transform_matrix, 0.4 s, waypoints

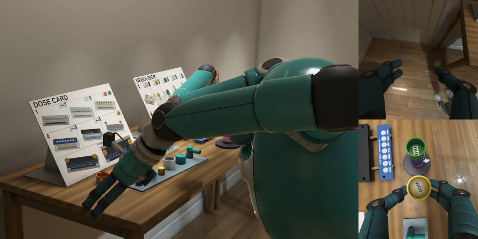R 202 -625 120, -23 -36 -90, -86 51 1, 38, tips 0 -27 145, 12 29 146, -12 26 146. L 451 342 203, 58 -21 -79, -34 -94 0, 65, tips 0 42 146, 12 -40 147, -12 -40 147. Base. Camera 257 1186 602, 5 -97 -25, -100 -6 3
right matrix: -0.459 -0.858 -0.232 0.202 -0.776 0.514 -0.365 -0.625 0.432 0.013 -0.902 0.120; gripper: 0.038; thumb: 0.000 -0.027 0.145; index: 0.012 0.029 0.146; middle: -0.012 0.026 0.146
left matrix: 0.741 -0.337 0.581 0.451 -0.266 -0.942 -0.206 0.342 0.616 -0.001 -0.788 0.203; gripper: 0.065; thumb: 0.000 0.042 0.146; index: 0.012 -0.040 0.147; middle: -0.012 -0.040 0.147
base: 0.000 0.000 0.000

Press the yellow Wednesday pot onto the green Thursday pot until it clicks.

right matrix: -0.144 -0.986 -0.088 0.194 -0.891 0.167 -0.421 -0.635 0.430 0.018 -0.903 0.133; gripper: 0.023; thumb: 0.000 0.002 0.133; index: 0.012 0.004 0.138; middle: -0.012 0.004 0.138
left index: 0.012 -0.042 0.147; middle: -0.012 -0.041 0.147
